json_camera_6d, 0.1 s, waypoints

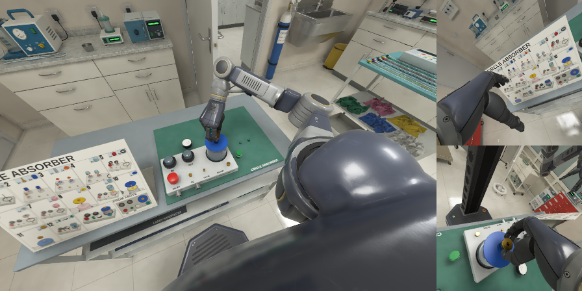R -8 -42 588, 3 62 79, -45 71 -54, 25, tips 15 27 124, 24 67 126, 6 67 125, -10 43 56, -22 42 51. L -464 197 251, 0 59 81, 50 70 -51, 96, tips 15 12 123, 21 -106 124, 4 -106 125, -13 -107 122, -28 -104 102. Base. Head -30 54. Camera 629, 0 -59 -81
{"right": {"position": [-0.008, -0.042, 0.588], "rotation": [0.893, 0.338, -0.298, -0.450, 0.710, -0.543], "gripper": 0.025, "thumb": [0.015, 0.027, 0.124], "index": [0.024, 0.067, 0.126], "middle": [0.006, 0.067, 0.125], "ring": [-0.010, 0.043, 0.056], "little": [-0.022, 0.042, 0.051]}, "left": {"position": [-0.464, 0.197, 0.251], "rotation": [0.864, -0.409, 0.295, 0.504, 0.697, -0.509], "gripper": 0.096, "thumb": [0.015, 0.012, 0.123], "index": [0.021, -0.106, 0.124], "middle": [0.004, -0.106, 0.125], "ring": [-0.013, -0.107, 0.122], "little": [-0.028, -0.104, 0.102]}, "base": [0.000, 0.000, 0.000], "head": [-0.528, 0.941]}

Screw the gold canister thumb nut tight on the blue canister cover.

{"right": {"position": [-0.009, -0.036, 0.596], "rotation": [0.893, 0.337, -0.299, -0.450, 0.709, -0.543], "gripper": 0.011, "thumb": [0.017, 0.038, 0.122], "index": [0.023, 0.059, 0.124], "middle": [0.006, 0.064, 0.124], "ring": [-0.010, 0.042, 0.056], "little": [-0.021, 0.041, 0.051]}, "left": {"position": [-0.464, 0.197, 0.251], "rotation": [0.864, -0.409, 0.295, 0.504, 0.698, -0.509], "gripper": 0.096, "thumb": [0.015, 0.012, 0.123], "index": [0.021, -0.106, 0.124], "middle": [0.004, -0.106, 0.125], "ring": [-0.013, -0.107, 0.122], "little": [-0.028, -0.104, 0.102]}, "base": [0.000, 0.000, 0.000], "head": [-0.523, 0.941]}
